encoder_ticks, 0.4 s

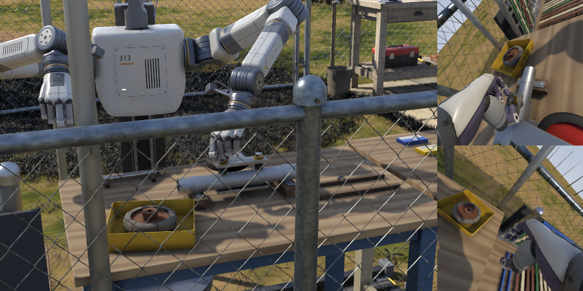R joints 99 47 -80 101 -111 82 -127, 609 -205 223, 0 0 -100, 100 0 0, 45, tips 15 17 124, 24 76 126, 6 77 125, -10 40 66, -21 39 59. L joints 128 38 -145 101 117 -23 0, 590 178 102, 0 0 -100, -76 65 0, 11, tips 18 -28 107, 18 -65 108, 6 -44 66, -10 -42 57, -22 -41 51. Torso joints 594. Base. Camera 2090 -86 651, -94 16 -31, 17 98 -2
3171,2587,1134,3195,786,2986,608,45,15,17,124,24,76,126,6,77,125,-10,40,66,-21,39,59,3505,2483,403,3195,3379,1786,2052,11,18,-28,107,18,-65,108,6,-44,66,-10,-42,57,-22,-41,51,594,0,0,2048

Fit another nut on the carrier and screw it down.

3170,2588,1134,3196,786,2985,607,45,15,17,124,24,76,126,6,77,125,-10,40,65,-21,39,58,3531,2450,396,3267,2951,1717,2717,11,17,-28,107,18,-65,108,6,-44,73,-10,-41,63,-22,-39,57,594,0,0,2048
